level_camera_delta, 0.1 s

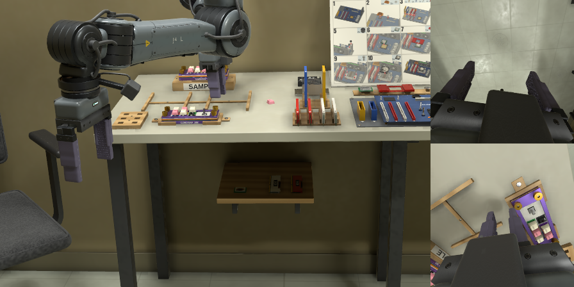R -19 551 1884, 6 100 -2, -42 0 -91, 25. L -236 447 1135, 0 100 0, 37 0 93, 94. Base. Camera 616, -2 35 94, 100 5 0

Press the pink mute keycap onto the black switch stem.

R541500528504529507502 L500500500500500500500 B500500500
